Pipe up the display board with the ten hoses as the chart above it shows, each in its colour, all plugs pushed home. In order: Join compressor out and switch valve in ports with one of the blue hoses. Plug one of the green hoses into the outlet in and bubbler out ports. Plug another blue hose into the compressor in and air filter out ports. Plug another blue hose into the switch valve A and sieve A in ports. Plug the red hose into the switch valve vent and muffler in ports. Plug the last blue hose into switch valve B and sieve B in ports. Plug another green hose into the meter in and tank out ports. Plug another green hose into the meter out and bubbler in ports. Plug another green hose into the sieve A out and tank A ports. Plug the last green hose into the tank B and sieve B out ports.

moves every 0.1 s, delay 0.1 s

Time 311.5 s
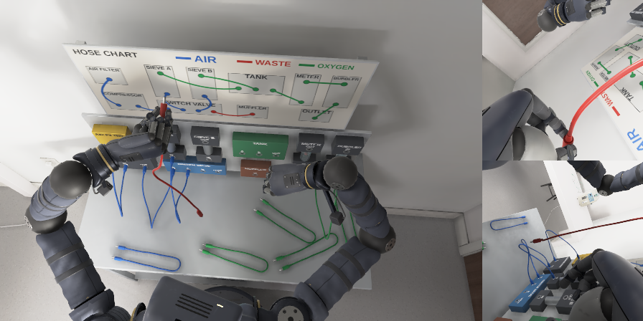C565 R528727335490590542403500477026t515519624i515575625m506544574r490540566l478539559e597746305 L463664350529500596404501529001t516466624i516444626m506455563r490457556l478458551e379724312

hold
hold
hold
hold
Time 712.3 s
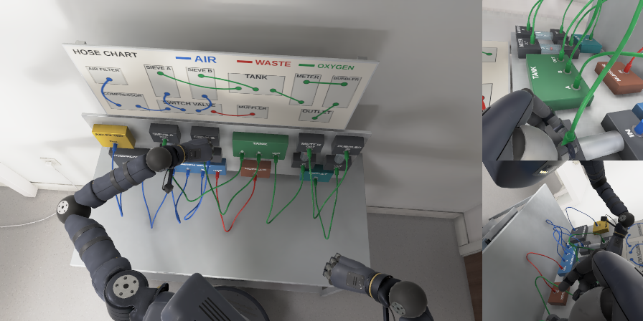C565 R569750283507591541401500515020t515523624i515571626m506544574r490540566l479539559e616747202 L472774386504573569400500506001t519464624i516442625m507455563r490457556l478458551e378762326

Lt500485495i502515495
Lt500501500i500501500
Lt500502500i500499500
Lt500502500i500498500
Lt500503499i500497499
Lt499507500i500492500m500500502r500501502l500501501
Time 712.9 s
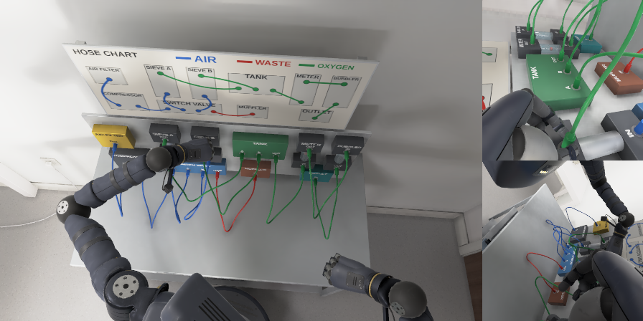C565 R569750283507591541401500515020t515523624i515571626m506544574r490540566l479539559e616747202 L472774386504573569400500506005t519467624i516440625m507455563r490457556l478458551e378762326

Lt497507500i499493500m500502506r500502506l501503503
Lm500501504r500501504l500501504
Lm500502505r500503504l501501503
Lt498500500m500502504r500502504l500499504
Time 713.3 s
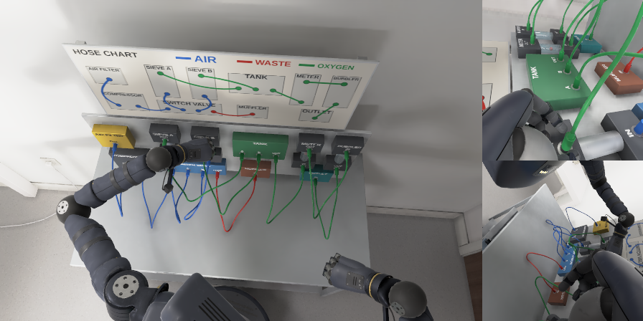C565 R569750283507591541401500515020t515523624i515571626m506544574r490540566l479539559e616747202 L472774386504573569400500506015t517474624i515432625m507456567r490458561l478460554e378762326

Lt499500501
L500500500m499500502l500500502
L500500499501500500500m499499502r500500502
L499501497504500499500l501500501
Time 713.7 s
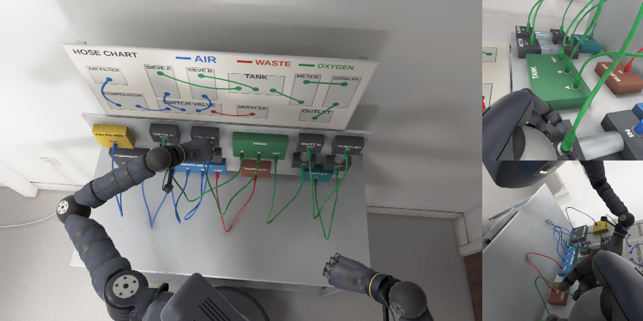C565 R569750283507591541401500515020t515523624i515571626m506544574r490540566l479539559e616747202 L472774386504573569400500506015t515475625i515432625m507458571r490460565l478460558e378762326

L499501496507500499500l501500501
L498501496508500500500m500499502r500499500
L498501497506500500500l500501501
L500501498
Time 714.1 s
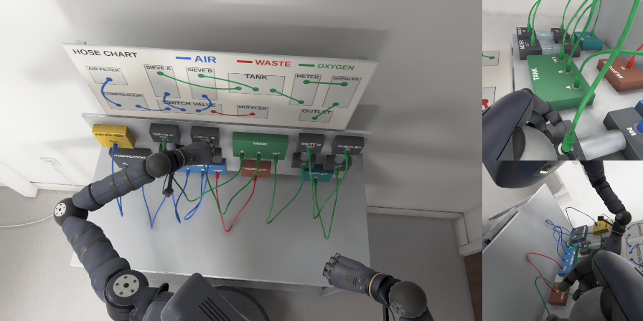C565 R569750283507591541401500515020t515523624i515571626m506544574r490540566l479539559e616747202 L472774385505566575400500506015t515474625i515432625m506457573r490460566l479460559e375763324

hold
hold
hold
L500501492503500500500t499494500i500505500
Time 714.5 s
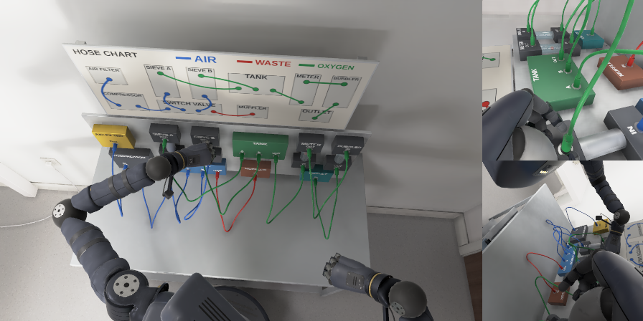C565 R569750283507591541401500515020t515523624i515571626m506544574r490540566l479539559e616747202 L472775385505565576400500506015t515474625i515432625m506457574r490460566l478461559e375763324

L500502486505499499500
L499502489504499499500t500494500i500505500
Lt500494500i500505500
Lt500495500i500505500
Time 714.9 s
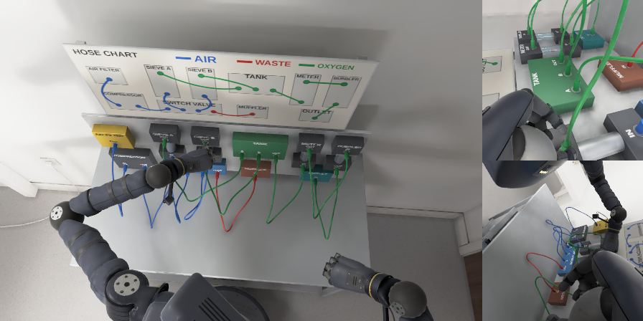C565 R569750283507591541401500515020t515523624i515571626m506544574r490540566l479539559e616747202 L472775381505561579400501505006t515468625i515437625m506457574r490460566l478461559e373763321

Lt500494500i501505500
Lt500494500i501505500
Lt500494500i501505500
Lt500500499
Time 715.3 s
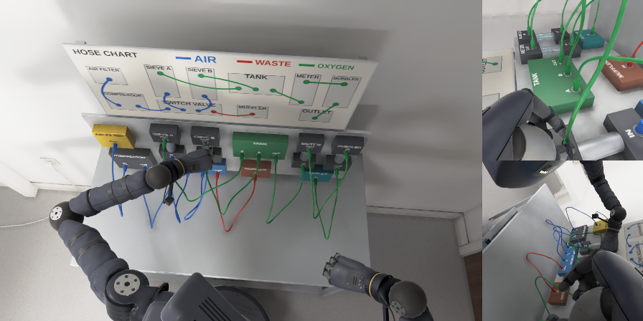C565 R569750283507591541401500515020t515523624i515571626m506544574r490540566l479539559e616747202 L472775381505561579400500505000t515462625i516442626m506457574r490460566l478461559e373763321

Lt501485495i502513496m500500499r500500499l501500499
Lt503473489i504524489m500500497r500500497l501500497
Lt504465483i506531483
L499499503499500500500m500500497r500500497l501500497
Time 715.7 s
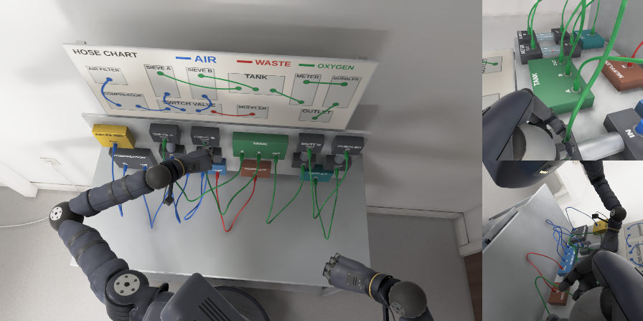C565 R569750283507591541401500515020t515523624i515571626m506544574r490540566l479539559e616747202 L472775381505561579400500505000t515461625i517444626m506457573r490460565l479461558e373763321

L499498506498501501500t504467484m500500497r500500497
L499498508498501501500m500500497l500500498
L499499509498501500500m500500497r500500497l500500498
L499501512
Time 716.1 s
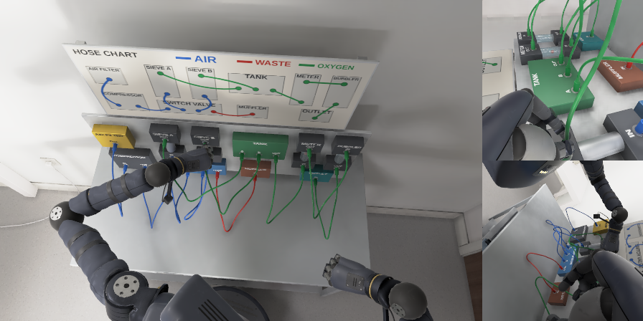C565 R569750282507591542401500515020t515523624i515571626m506544574r490540566l479539559e616747202 L472775381505563577400500507000t515460625i516445626m506457569r490460561l479461555e373763322

L499501515m500500497r500499497l500499498
L498502520501499501500
L498503525m500500497r500499498l500499498
L499503522
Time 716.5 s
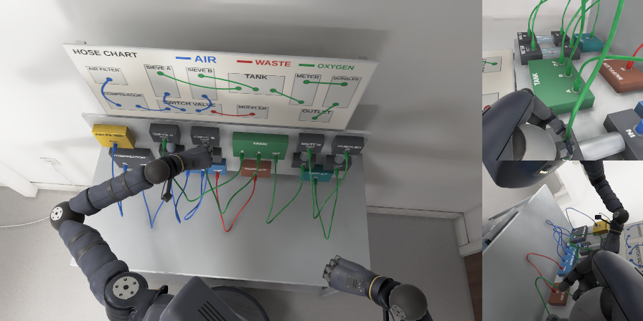C565 R568750281507591542401500515020t515523624i515571626m506544574r490540566l479539559e616747202 L471774383505564577400500507000t517460625i517445626m506456566r490459558l478460552e374763323

L498502522502498500500
Li505528485m500499499r500499499l500499499
L496501519
L496500509500499500500
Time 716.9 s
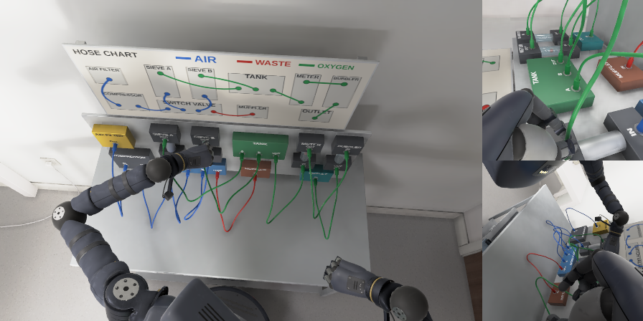C565 R569749281507590542401500515020t515523624i515571626m506544574r490540566l479539559e616747202 L472775384506564577400499508000t520461625i517447624m506456564r490459557l478459551e375763324

L497499499i505527485m500499499r499498499
L498499497500499499500
L499498498500500499500
hold
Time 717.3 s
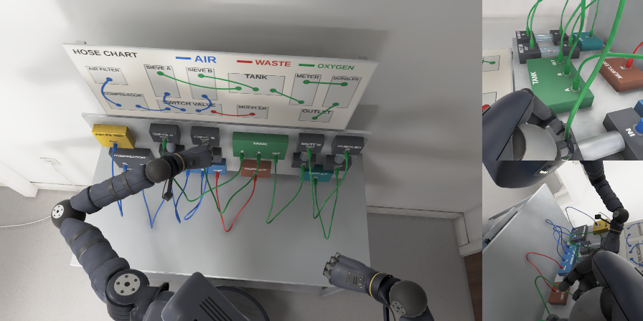C565 R569750284507591541401500515020t515523624i515571626m506544574r490540566l479539559e616747202 L472775383506564576400500507000t519460625i517447625m506455562r490457555l478458550e374763323

hold
hold
hold
hold
